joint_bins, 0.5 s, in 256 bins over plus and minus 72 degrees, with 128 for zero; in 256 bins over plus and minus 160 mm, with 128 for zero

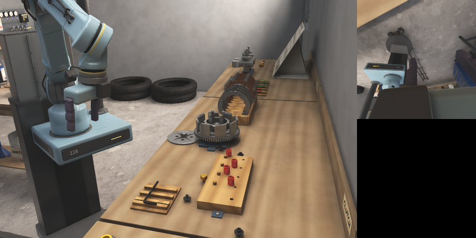R joints 27 30 24 88 -43 84 -46, 565 -116 187, -9 -10 -99, 41 -91 5, 72. Torso joints 482. Base. Camera 1305 -438 460, -73 59 -35, 64 77 -5

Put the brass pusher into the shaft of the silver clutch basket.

128 142 155 121 115 127 143 255 128 128 128 128
